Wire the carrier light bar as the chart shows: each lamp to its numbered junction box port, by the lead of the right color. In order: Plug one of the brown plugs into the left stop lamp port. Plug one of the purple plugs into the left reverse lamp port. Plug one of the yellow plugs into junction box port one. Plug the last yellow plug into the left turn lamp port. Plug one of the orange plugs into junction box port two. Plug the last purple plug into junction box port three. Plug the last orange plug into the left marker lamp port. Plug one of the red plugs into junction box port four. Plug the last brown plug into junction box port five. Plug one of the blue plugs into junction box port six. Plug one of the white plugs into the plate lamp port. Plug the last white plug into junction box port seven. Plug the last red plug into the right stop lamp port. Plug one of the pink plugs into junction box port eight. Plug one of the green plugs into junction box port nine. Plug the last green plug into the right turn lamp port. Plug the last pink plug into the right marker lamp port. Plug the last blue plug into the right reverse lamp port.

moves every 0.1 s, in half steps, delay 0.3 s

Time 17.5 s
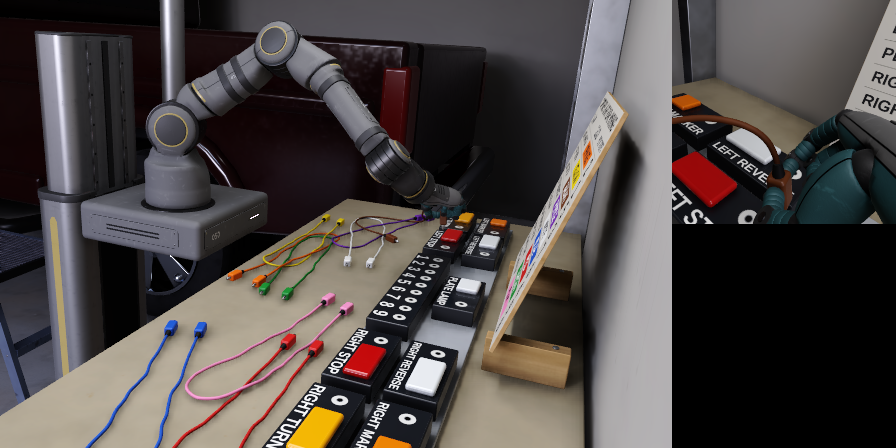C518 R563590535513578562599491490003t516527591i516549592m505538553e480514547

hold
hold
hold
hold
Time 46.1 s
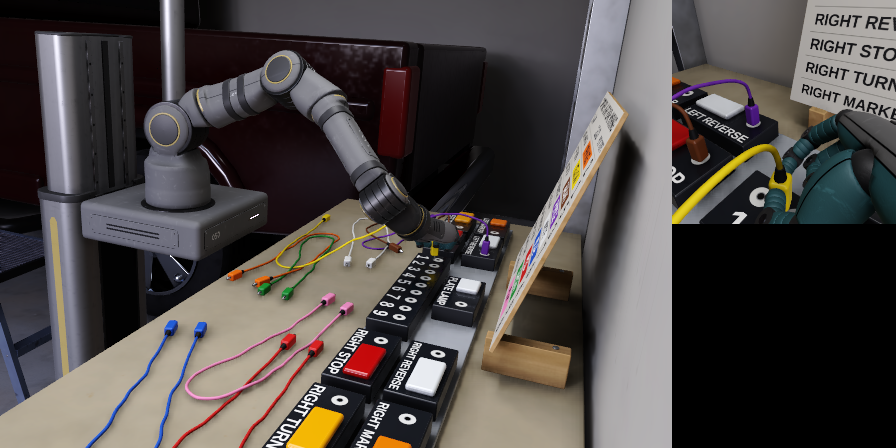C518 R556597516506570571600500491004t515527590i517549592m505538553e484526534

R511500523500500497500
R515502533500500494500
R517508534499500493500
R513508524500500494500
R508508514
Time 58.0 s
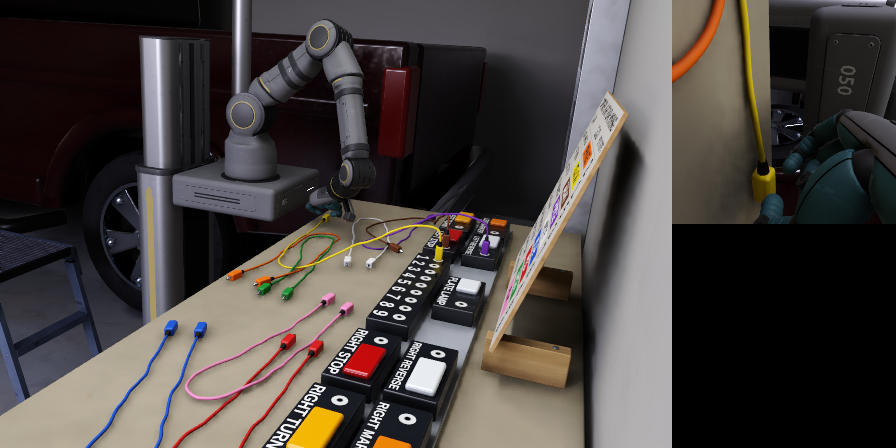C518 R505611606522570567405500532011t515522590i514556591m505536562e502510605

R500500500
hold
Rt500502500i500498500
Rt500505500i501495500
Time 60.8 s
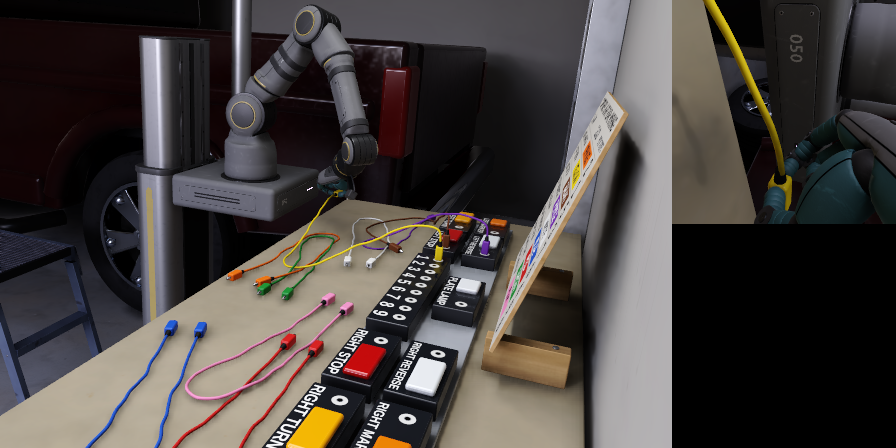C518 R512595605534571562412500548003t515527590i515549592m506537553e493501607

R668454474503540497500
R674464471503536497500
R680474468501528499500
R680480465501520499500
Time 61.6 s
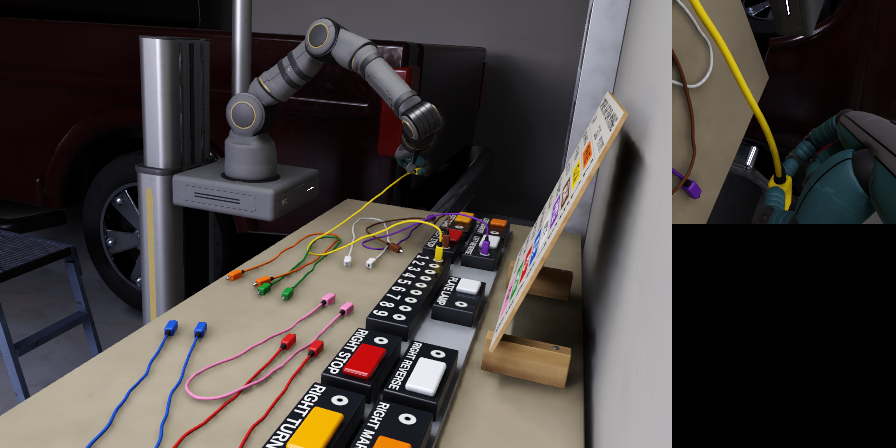C518 R561579596556570544438500578003t515527590i515549592m506537553e502510605

R544498476511564551500
R518500476514574562500
R503500475518578567500
R497502472521580567500
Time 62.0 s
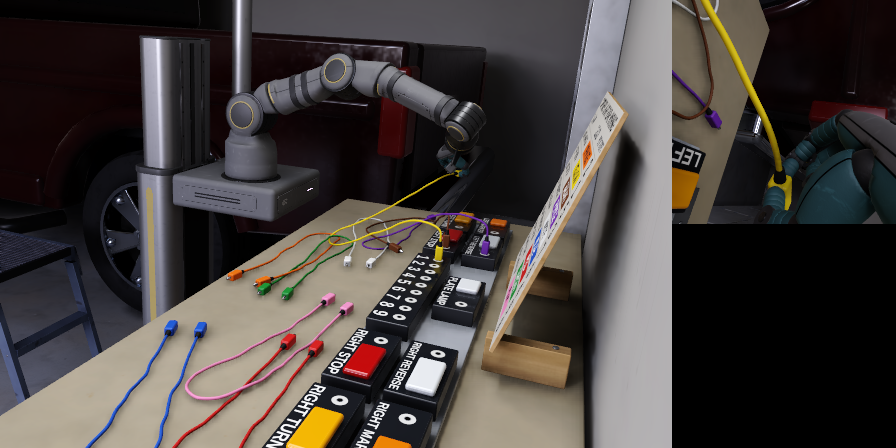C518 R582578590554575538449493585003t515527590i515549592m506537553e511528597

R494504472522580565500
R493506470525580565500
R493508470529578564500
R493510470531578562500
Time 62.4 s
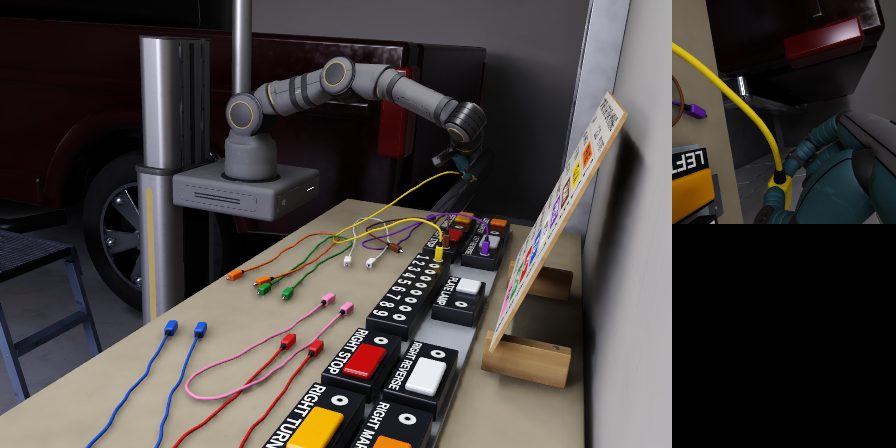C518 R584578586539588527492475596003t515527590i515549592m506537553e510528596

R493514467534578562500
R492518469536578560500
R492522469538578558500
R490524470541576555500
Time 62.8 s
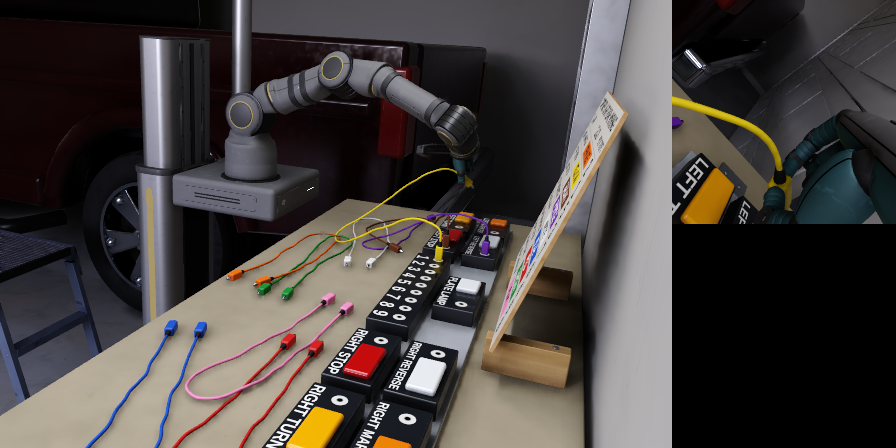C518 R582579582518594528542467585003t515527590i515549592m506537553e509525596

R493528473539572551500
R493530476538566544500
R493532479535558538500
R494532483530550533500
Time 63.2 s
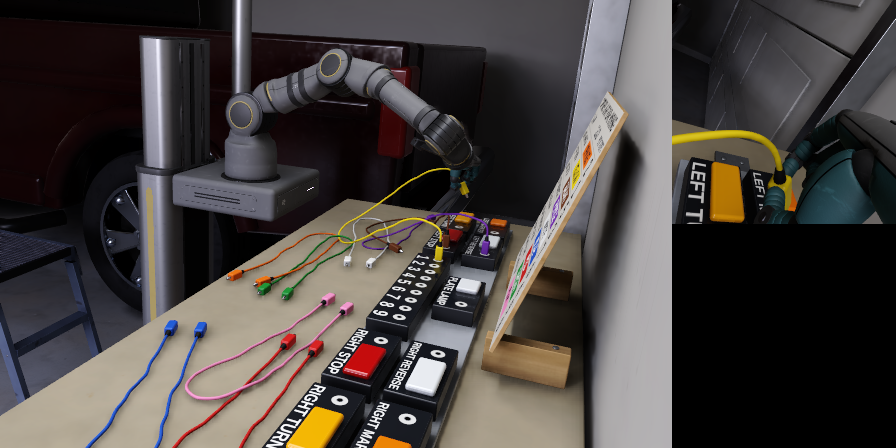C518 R580583578503590543581472552003t515527590i515549592m506537553e508524596

R494534486528544528500
R496538487525540526500
R494544489524536521500
R496550490518530518500
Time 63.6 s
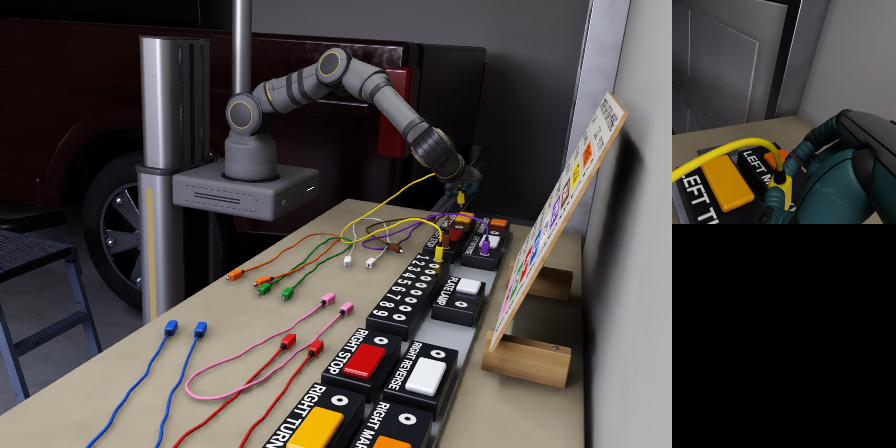C518 R579587575501580559597485518003t515527590i515549592m506537553e508524595

R497546492513520513500
R499532496507512507500
hold
hold
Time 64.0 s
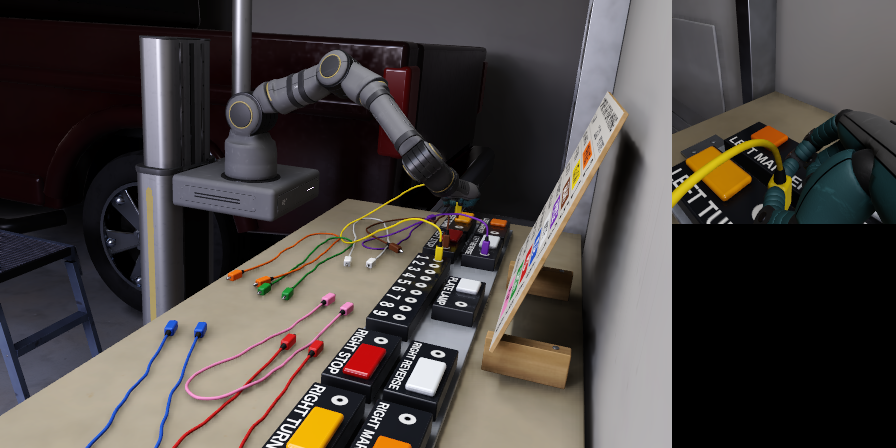C518 R578593573505572569600497496003t515527590i515549592m506537553e508525595

hold
hold
R507500513
R514500526500500497500
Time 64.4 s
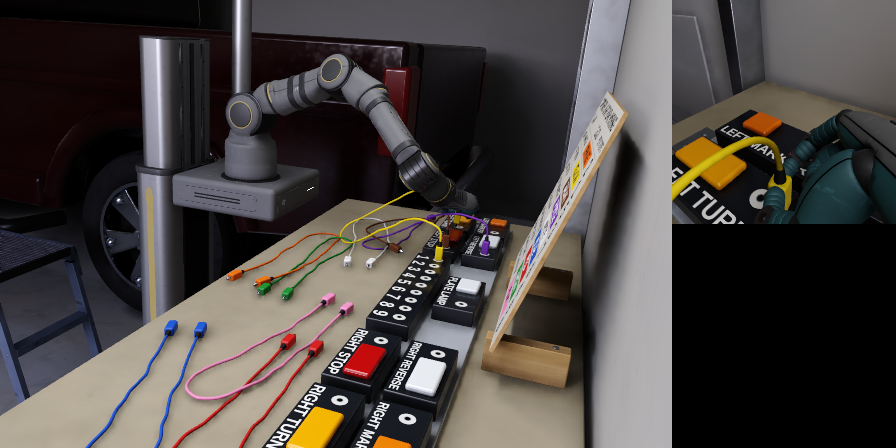C518 R578597573506570571600500491003t515527590i515549592m506537553e509527594

R518502533500500494500
R515504530499500493500
R508506520
R504504510499500496500
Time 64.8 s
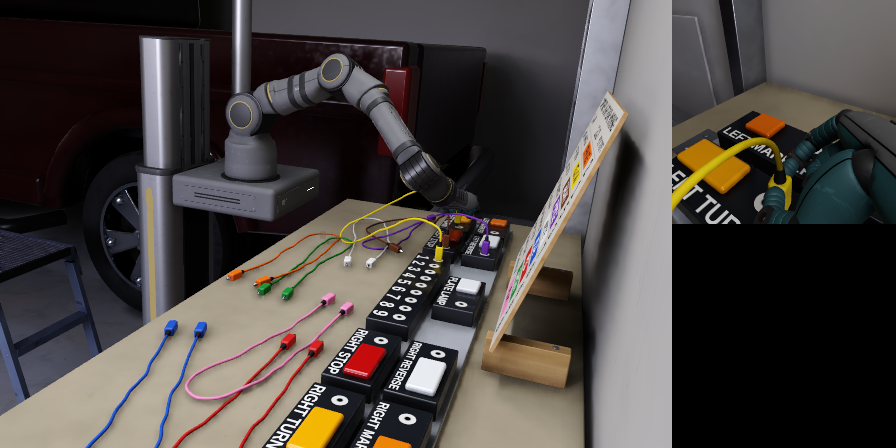C518 R580597575507570571600499491003t515527590i515549592m506537553e509527595

R501508504
R501510501t500517490i504482487
R500512500
R500510500
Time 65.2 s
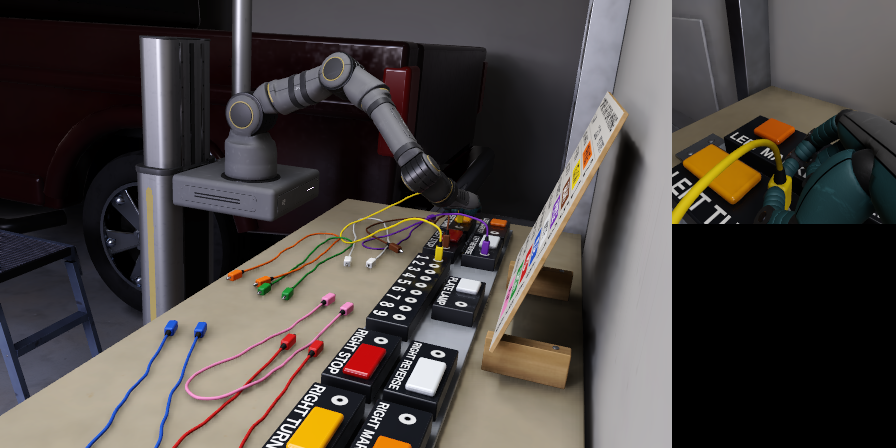C518 R581598578509570570600496491003t515527590i515549592m506537553e510526597

R500512500
R500512500
R501514499
R501516499
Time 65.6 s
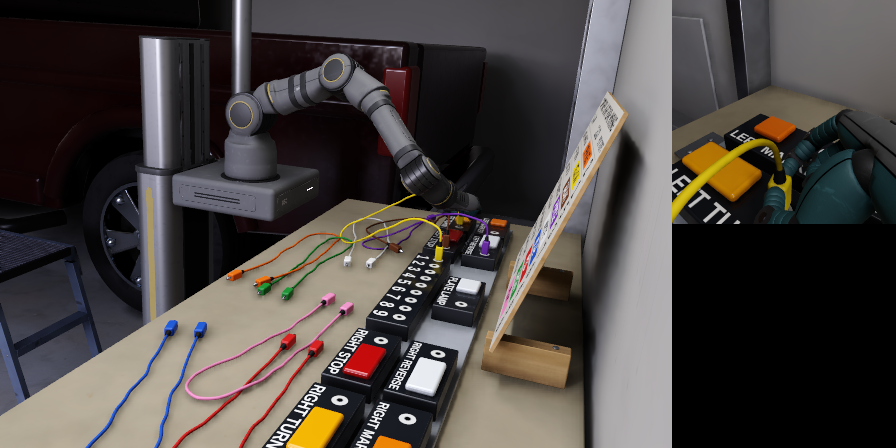C518 R581599578509570570600496491003t515527590i515549592m506537553e510527596

R500518500
R500520500
R500520500
R499522499
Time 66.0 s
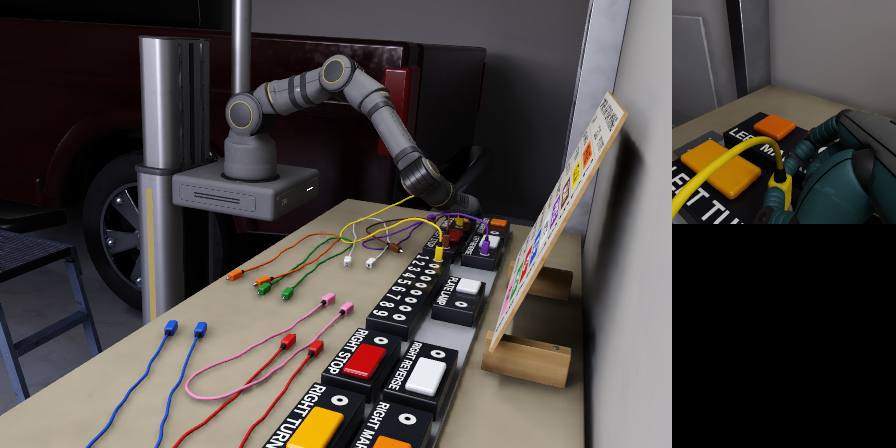C518 R581600578509570570600496491003t515527590i516549591m506537553e510527596

R499522499
R499522499
R500522500
R500520500
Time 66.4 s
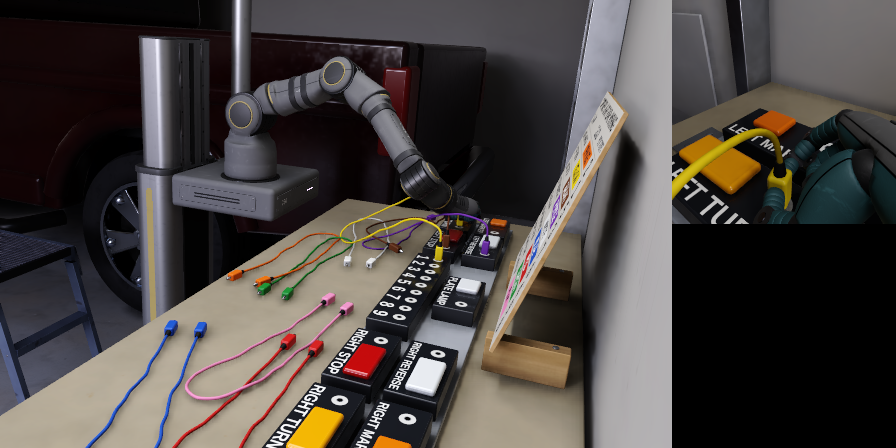C518 R581602578509570570599496491004t516527590i516549591m506537553e510528596

hold
hold
hold
hold
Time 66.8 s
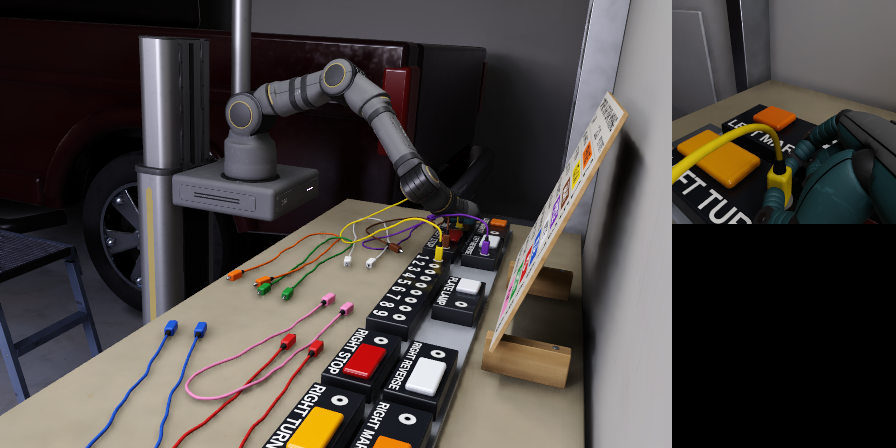C518 R581603578510570570599495491004t516527590i516549591m506537553e511529595

R499506499t499509496i501491495
R499498499t500501500i500499500
R499496499t500499500i500501500
Rt500498500i500502500
R499494499t500497500i500503500
R500494497t500497500i500503500
R499488482t500497500i500504500
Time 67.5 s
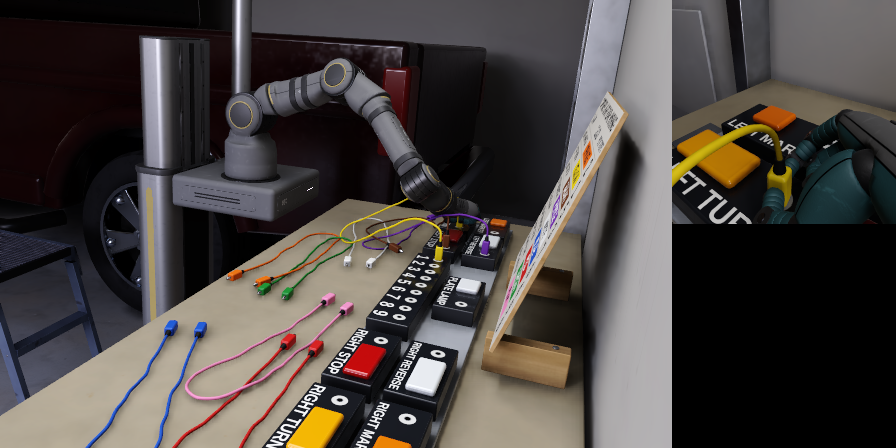C518 R581603578509571570600496491005t516526590i515549591m506537553e511529596

R496480462t499498500i499504500m500499504
R492460432t499500500m500500505
R489440409m500500506
R486414401m500500505
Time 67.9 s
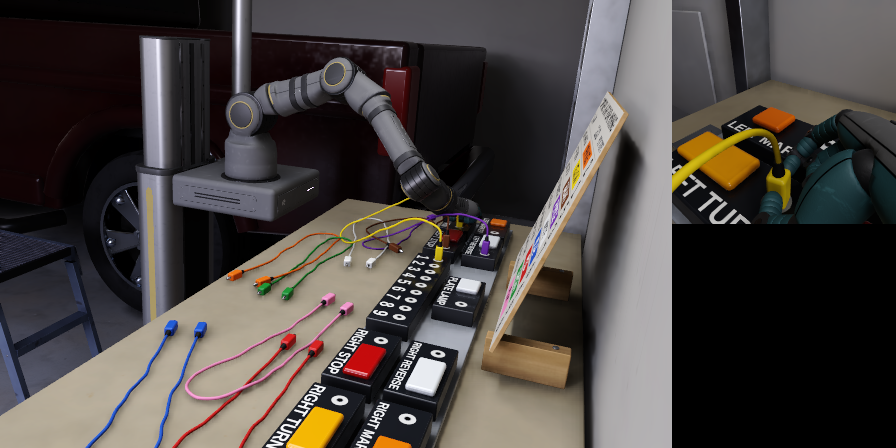C518 R581602578509571570600496491010t516523590i515553591m506537553e510529596

R486392407m500500504
R481372424496504496500
R471364439489510491500m500500502
R444384443472524483500
